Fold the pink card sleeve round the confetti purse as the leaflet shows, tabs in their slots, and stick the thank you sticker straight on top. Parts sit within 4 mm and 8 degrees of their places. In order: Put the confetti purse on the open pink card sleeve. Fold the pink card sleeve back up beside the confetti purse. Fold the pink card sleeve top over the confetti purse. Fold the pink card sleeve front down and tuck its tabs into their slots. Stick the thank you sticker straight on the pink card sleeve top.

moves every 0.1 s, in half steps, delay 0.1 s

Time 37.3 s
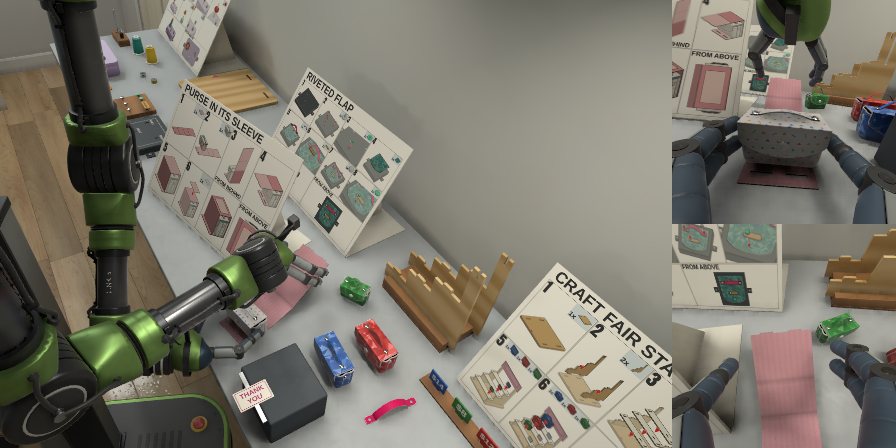C543 R503690423551570549570499429099t500441645i512557647m488557646e430635320 L474704394569507572572500431087t500552645i512447647m488448647e415635422

R505506503491488529500
R507506504490484537500
R507508504491484539500
R507510504491486541500
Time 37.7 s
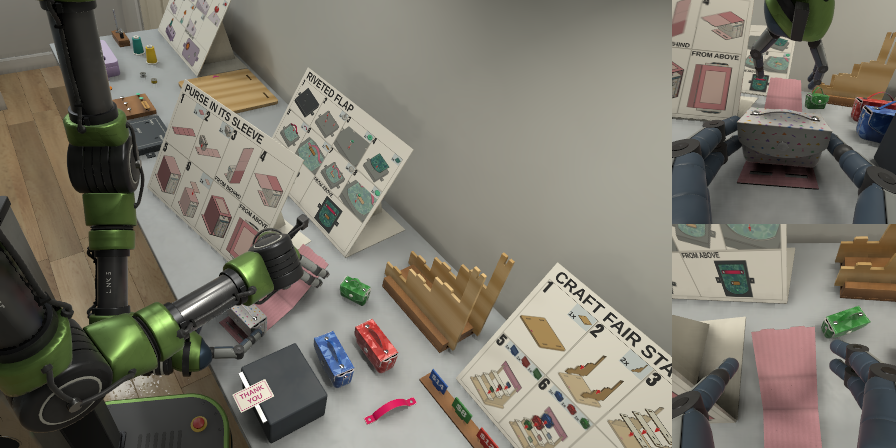C543 R503691423538578549574506433099t500441645i512558647m488557646e434635324 L474704394569507572572500431087t500552645i512447647m488448647e415635422

R507512504490486543500
R509514504490488545500
R509514504490488545500
R509516504492490545500
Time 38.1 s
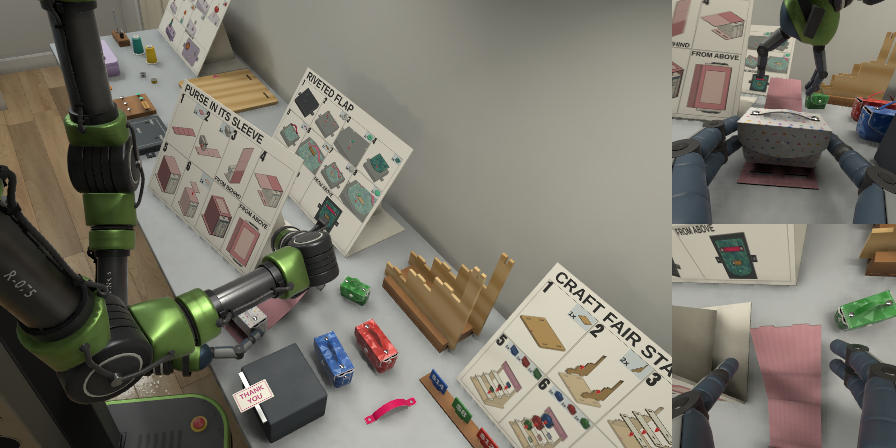C543 R504693424513587547576522439099t500441646i512558647m488558646e445634333 L474704394569507572572500431087t500552645i512447647m488448647e415635422

R506512508494490544500
R502506511498492543500
R499498514503492542500
R495494513505494542500
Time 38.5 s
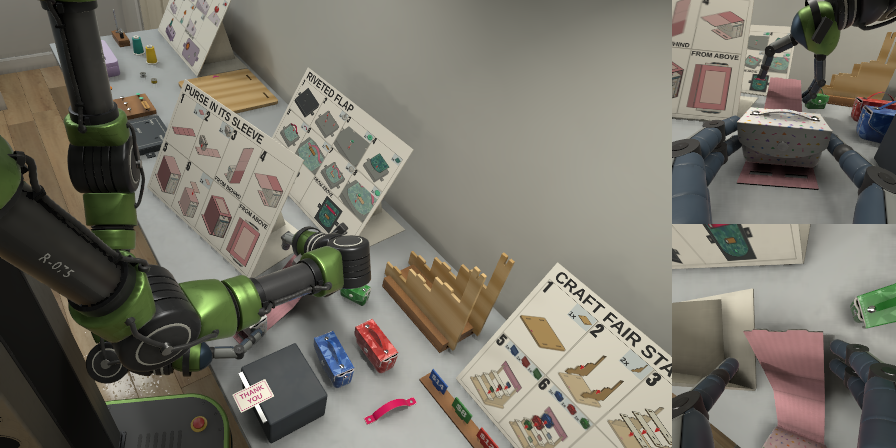C543 R505696425486589544571539442099t500441646i512558647m488558646e458629341 L474704394569507572572500431087t500552645i512447647m488448647e415635422

R493486513507494541500
R489478512506496538500
R484464509503496531500
R478448499499498524500
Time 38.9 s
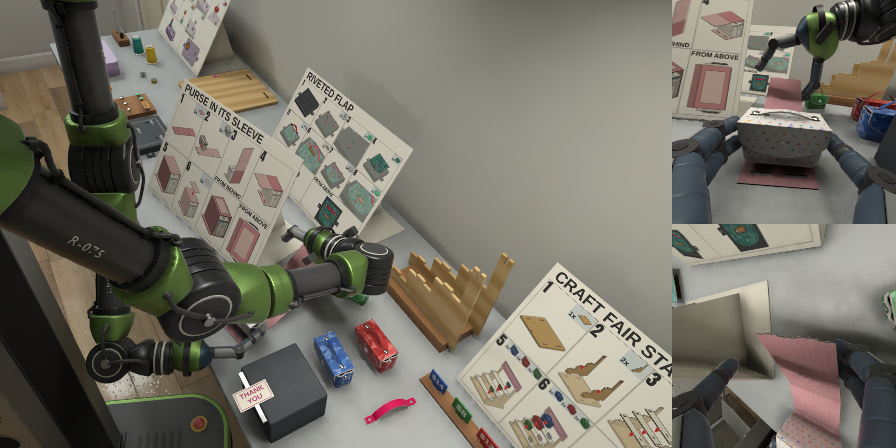C543 R503694428463581546561558446099t500441646i512558647m488558646e470623348 L474704394569507572572500431087t500552645i512447647m488448647e415635422

R470436487
R461430473498500508500
R454430461
R446436451
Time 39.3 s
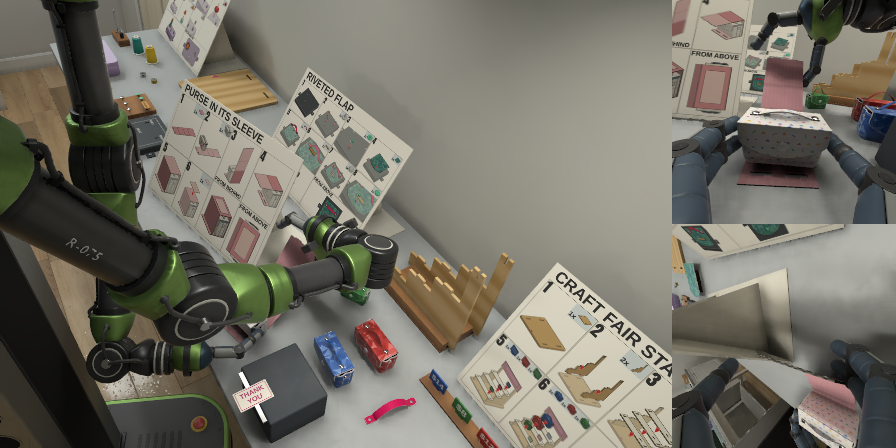C543 R499684426455577545555564446100t500441646i512558647m488558646e466625345 L474704394569507572572500431087t500552645i512447647m488448647e415635422

R440448447
R439462445
R440474449m500499501
R445484452
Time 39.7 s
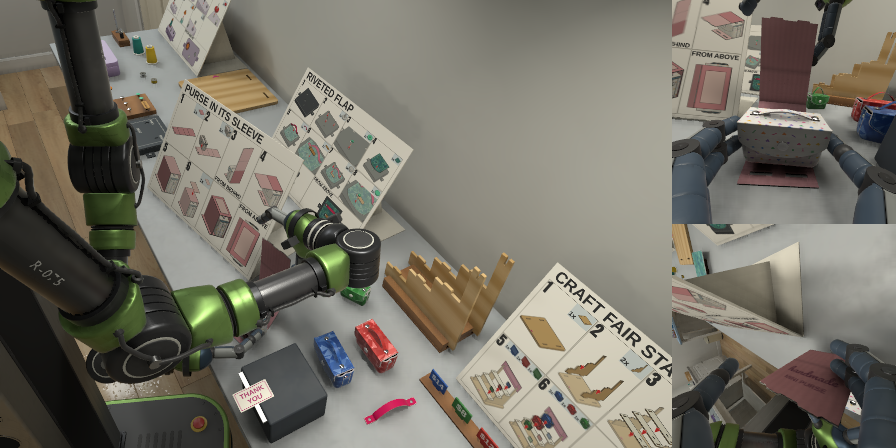C543 R490675418454577545555564446100t500441646i512558647m488558646e453631336 L474704394569507572572500431087t500552645i512447647m488448647e415635422

R451492456
R458498460
R463502465
R466504470
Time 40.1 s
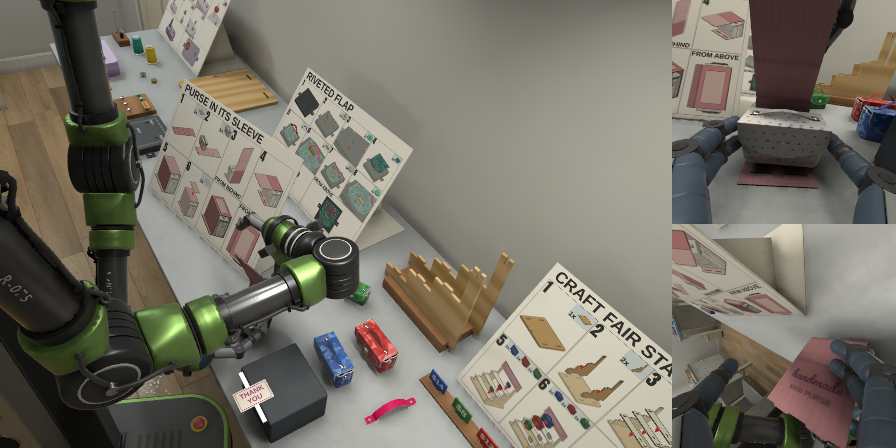C543 R481673410454577545555564446099t500441646i512558647m488558647e444634329 L474704394569507572572500431087t500552645i512447647m488448647e415635422

R471510473
R476516478
R483522484m500501500
R488524491m500501499
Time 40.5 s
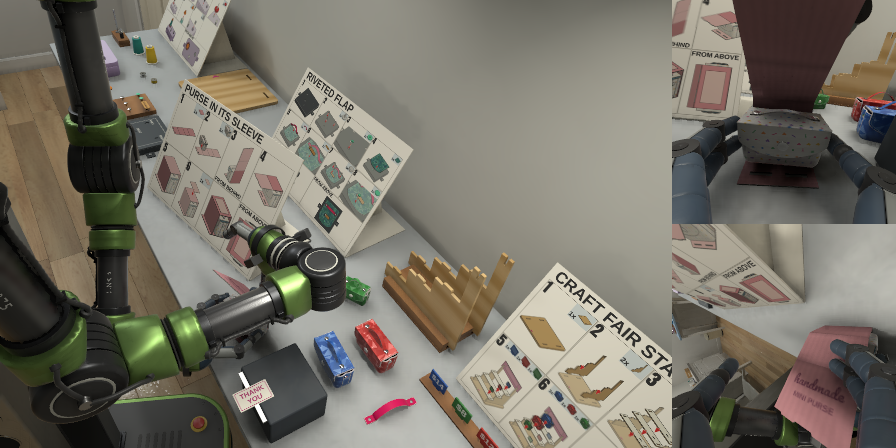C543 R476674405454577545555564446099t500441646i512558647m488557647e438635325 L474704394569507572572500431087t500552645i512447647m488448647e415635422

R493526494
R495524497
R497524497
R498522500497500503500m500503500
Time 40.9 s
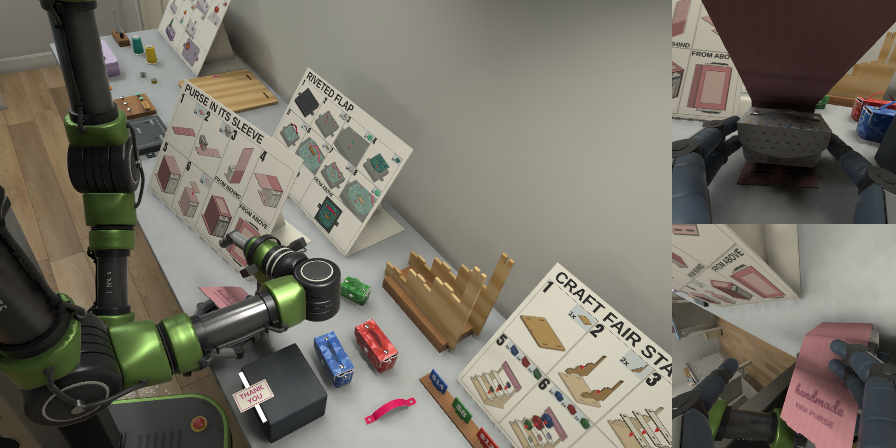C543 R475678403454577545555564446099t500441646i512558647m488556647e437635325 L474704394569507572572500431087t500552645i512447647m488448647e415635422

R500520502494500507500
R501516504492500508500
R501512504492500506500
R501508502m500503500
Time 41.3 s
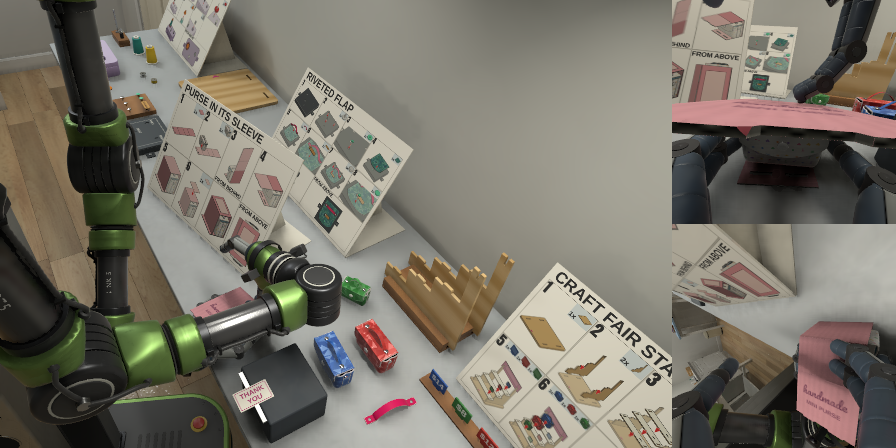C543 R475682403451576543553564445099t500441646i512558647m488557647e439635326 L474704394569507572572500431087t500552645i512447647m488448647e415635422

hold
Rm500503499
hold
Rm500504499
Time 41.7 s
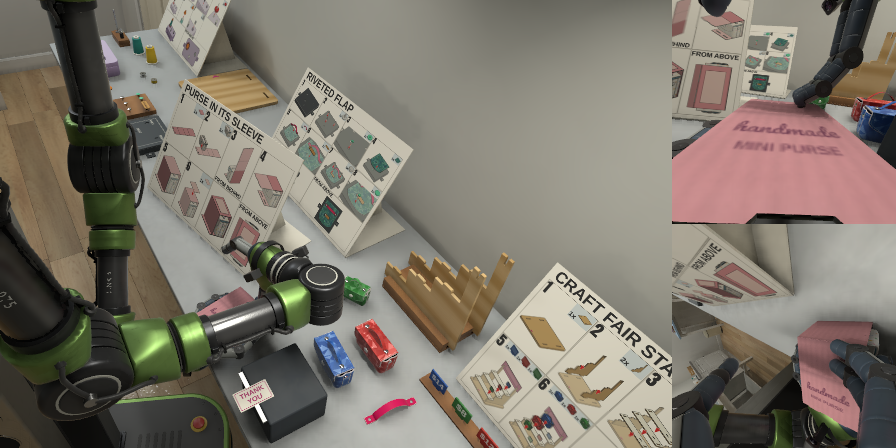C543 R475683404450577541552564443099t500441646i512558647m488557647e440635326 L474704394569507572572500431087t500552645i512447647m488448647e415635422

hold
hold
R500500502497498503500
R501502504492498508500
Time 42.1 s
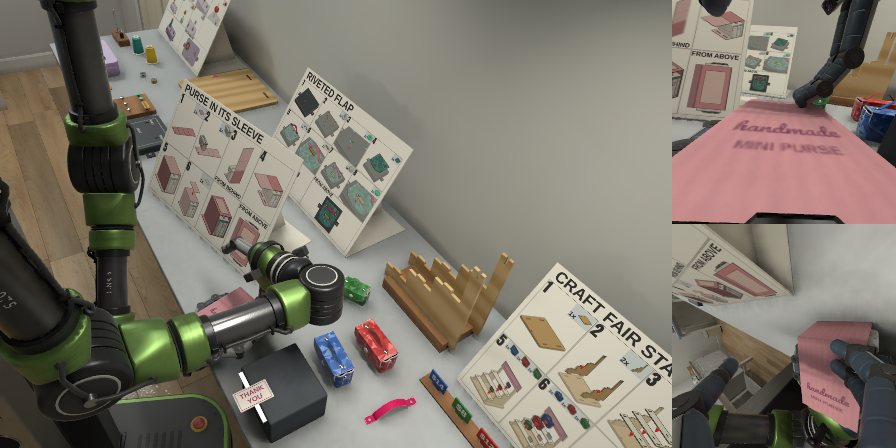C543 R475683404450577541552564443100t500441646i512558647m488558646e440635326 L474704394569507572572500431087t500552645i512447647m488448647e415635422

R503504505489498512500
R503506505487496511500m500503500
R501506504487496511500i500501500
R501506506487496511500i500502500
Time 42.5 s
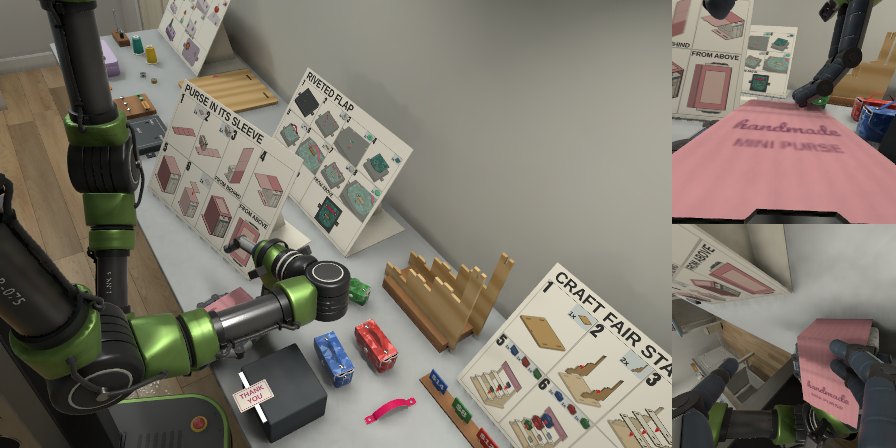C543 R476683404446576536549563440099t500441646i512557647m488558646e443634329 L474704394569507572572500431087t500552645i512447647m488448647e415635422

hold
Ri500503500
Ri500504500
R496506499501500502500
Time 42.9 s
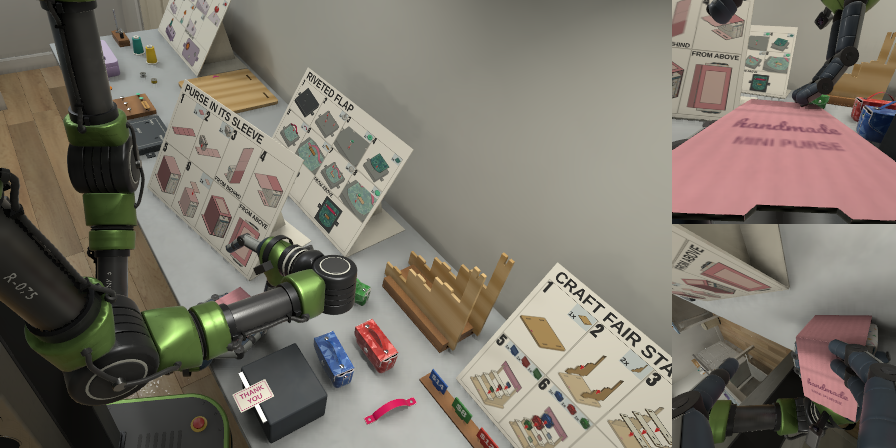C543 R476683405442576530547562437099t500441646i512556647m488559647e446634331 L474704394569507572572500431087t500552645i512447647m488448647e415635422

Ri500505500m500502500
hold
Lt500479499i500518500m500516500
Ri500506499 Lt500490500i500509500m500508500
Ri500507499m500502499 Lt500501500i500499500m500499500
R494504501 Lt500502500i500498500m500498500
Ri500508499 Lt500503500i500497500m500497500
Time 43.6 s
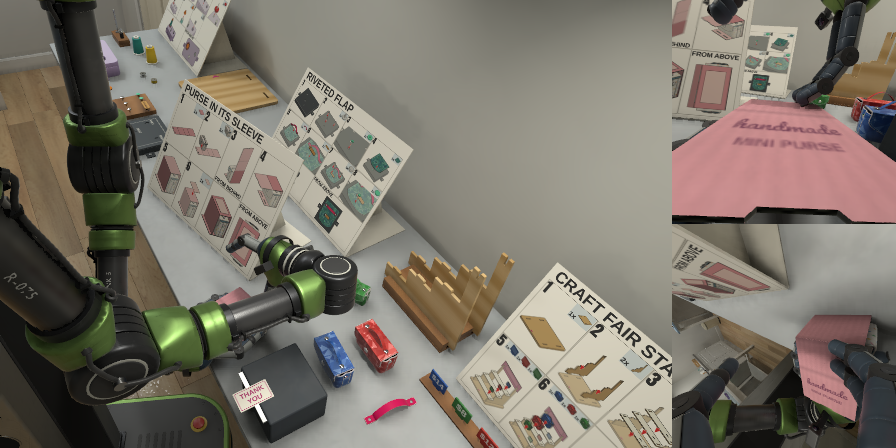C543 R476683405442575530547562437099t500441646i512556647m488558647e447634331 L474704394569507572572500431089t500553645i512446646m488447647e415635422

Lt500503500i500497500m500497500
Ri500508500 Lt500510500i500492500m500492500
Ri500508499 Lt500516500i500488501m500484500
Ri500509499m500501500 Lt500516501i500485501m500488501
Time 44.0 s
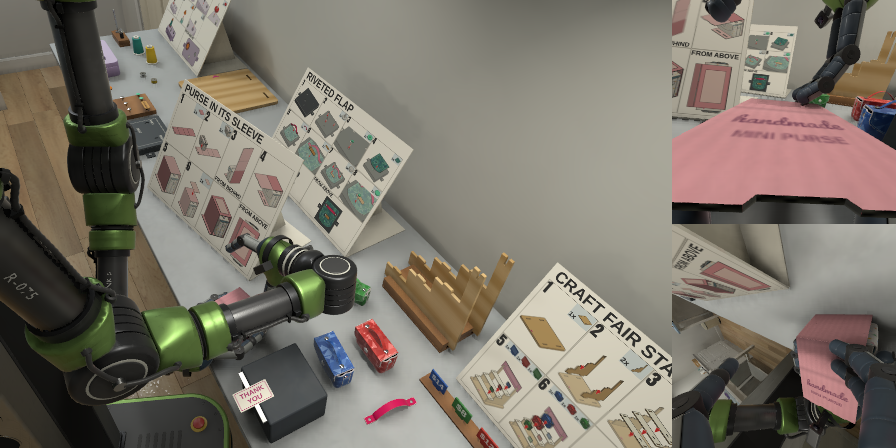C543 R476683405442575530547562437099t500441646i512557647m488559646e446634331 L474704394569507572572500431098t500557645i512442647m488443647e415635422

Li500488500m500490500
Lt500506500m500494500
Ri500509499
Rm500500501 Lm500498500
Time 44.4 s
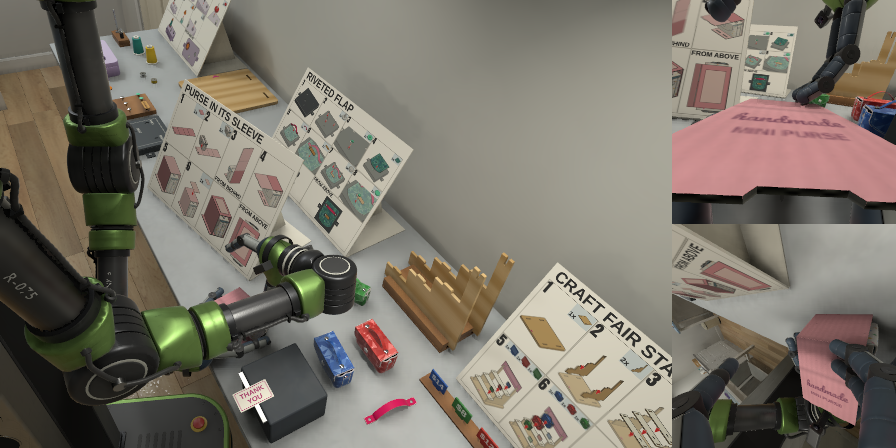C543 R476683405442575530547562437100t500441646i512557647m488559646e446634331 L474704394569507572572500431126t500574646i512426647m488427647e415635422

Ri500510499 L488498489497498503500
L472492471492498508500
Rm500499500 L458476458484496517500
Ri500510498 L451456456475498527500
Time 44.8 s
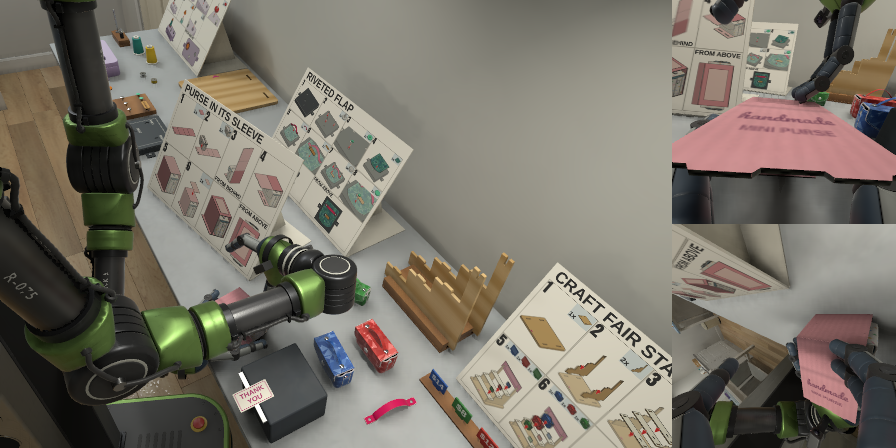C543 R476683405442575530547562437100t500441646i512557647m488559647e446634331 L472703391569511572572500431126t500575645i512426647m488426647e415635422

Ri500511498 L453436464471500536500
L460420478467502544500
R498506501 L464414496469504544500
L460428522478506540500
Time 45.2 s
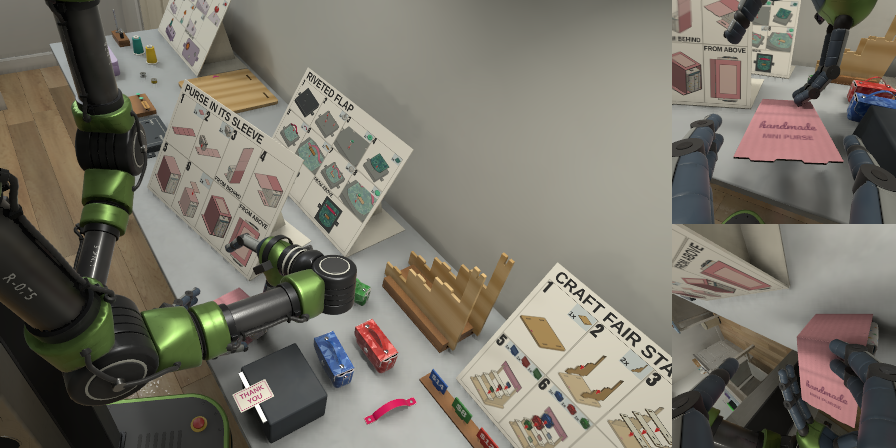C543 R476683405442575530547562437099t500441646i512557647m488558647e446634331 L464693385563538568572504431126t500575645i512426647m488426647e414635435

Ri500511498 L453454543488510534500
Ri500512497 L455486553498510528500
L462512549501510521500
L476536533503506513500
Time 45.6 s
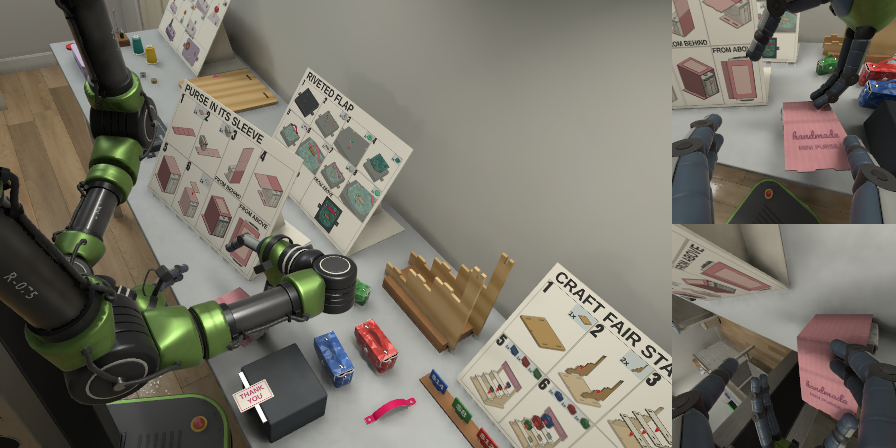C543 R476683405442575530547562437099t500441646i512557647m488558647e446634331 L456687392557555561566513426126t500575645i512426647m488426647e414633453

L488548518503504505500
Ri500512498 L500554510507500497500
L506550510512500491500
L511540513513500489500
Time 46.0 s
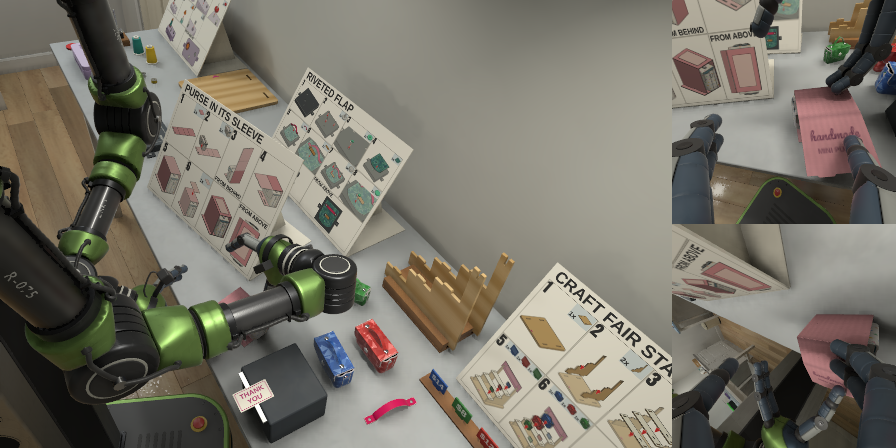C543 R476683405442575530547562437099t500441646i512557646m488558647e446634331 L454695396557555561564517425126t500575645i512426647m488426647e415632456

L515528516512500491500
L515512516
Ri500513498 L513502515505500497500
L509494512
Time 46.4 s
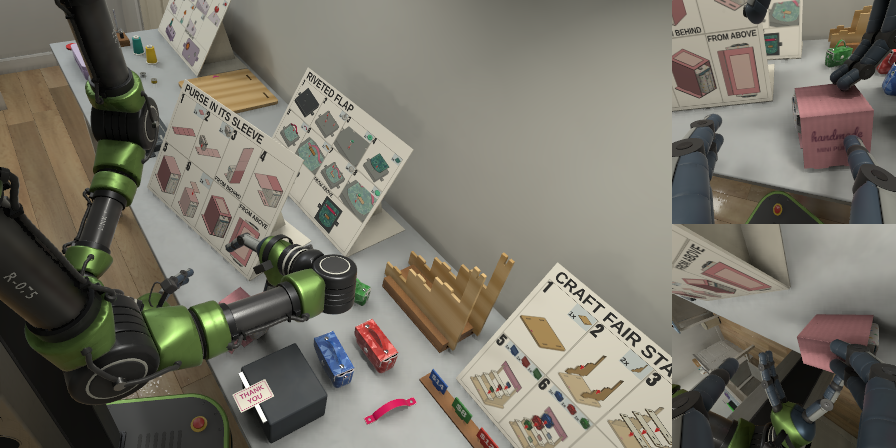C543 R476683405442575530547562437099t500441646i512557646m488558647e446634331 L457699398560548564565518426126t500575645i512426647m488426647e415633453

L508490510
L506488508t500499501
L505488505
L505488505t500498501
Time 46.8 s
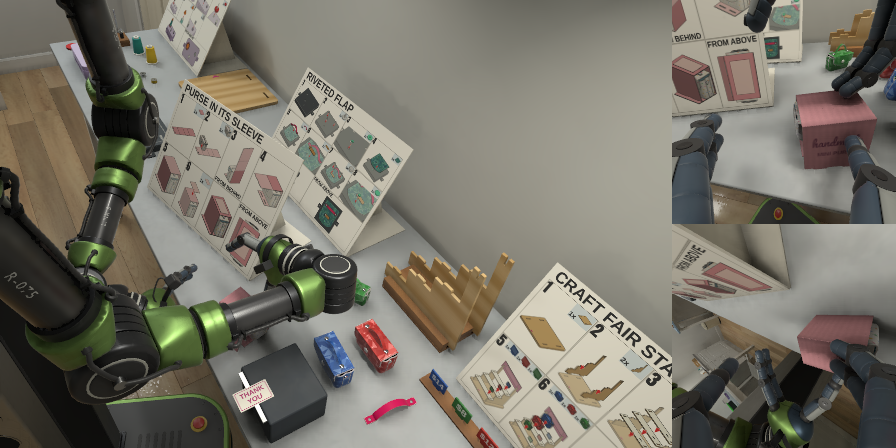C543 R476683405442575531547562437099t500441646i512557647m488558647e447634331 L458697400560547564565518426126t500576645i512426647m488426647e415632455

L505488505
Ri500513498 Lt500497501
hold
hold
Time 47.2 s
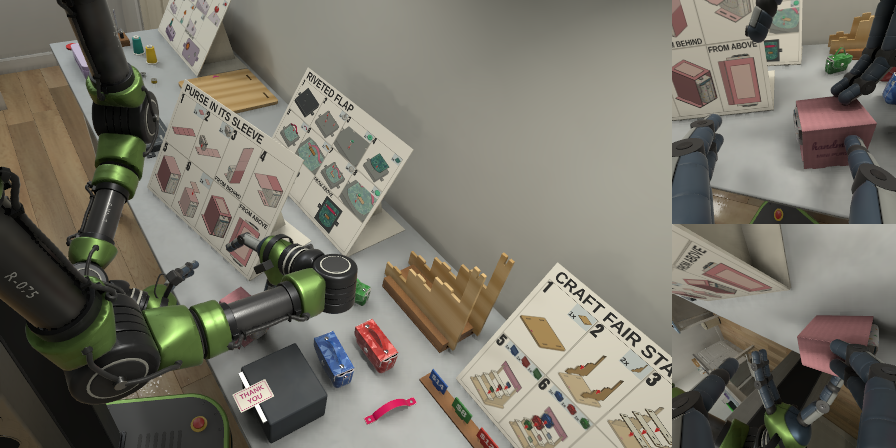C543 R476683405442575531548562438099t500441646i512558647m488558647e447633331 L459696400560547564564518426126t500576645i512426647m488426647e414632456

Ri500514497 Lt500497501
hold
hold
L500498500t500497501
L500496500
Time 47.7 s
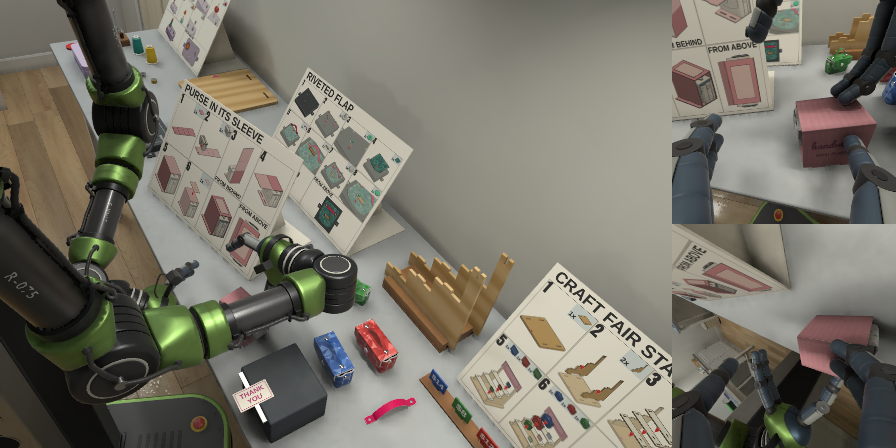C543 R476683405442575531548562438099t500441646i512558647m488558647e447633331 L459696400560547564564518426126t500576645i512426647m488426647e414632456

L500494502
L501494504t500497501
L501494504
L503494505
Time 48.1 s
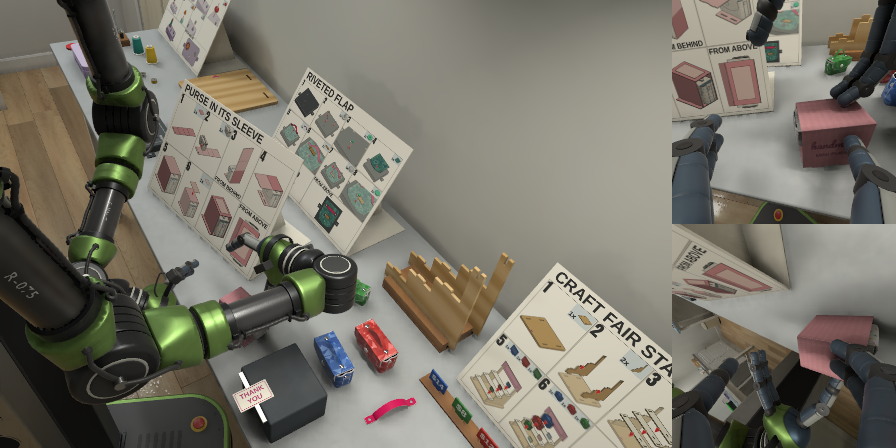C543 R476683405442575531548562438099t500441646i512558647m488558647e447633331 L459695400560547564564518426126t500576645i512426647m488426647e414631457

Ri500515497
hold
L501498502t500497502
hold
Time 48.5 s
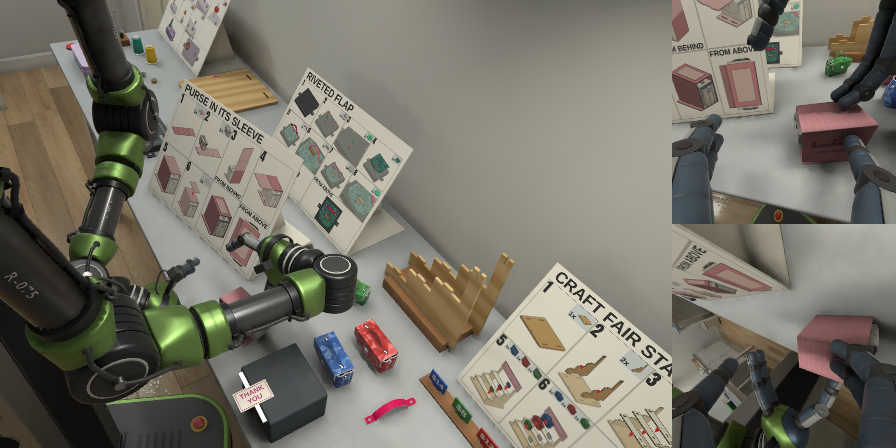C543 R476683405442575531548562438099t500441646i512558647m488558647e447633331 L459694401560547564565518426126t500575645i512426647m488426647e414631457

hold
hold
Lt500497501
hold
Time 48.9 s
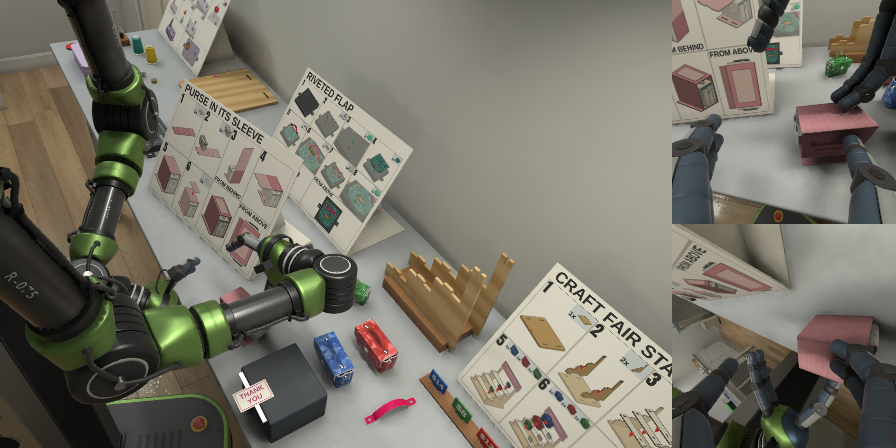C543 R476683405442575531548562438099t500441646i512558647m488558647e447633331 L460694401560547564565518426126t500575646i512426647m488426647e414631457

Lt500497501
Ri500515496 L500502500
L500506500
L500510500
Ri500515497 L500512500502498499500
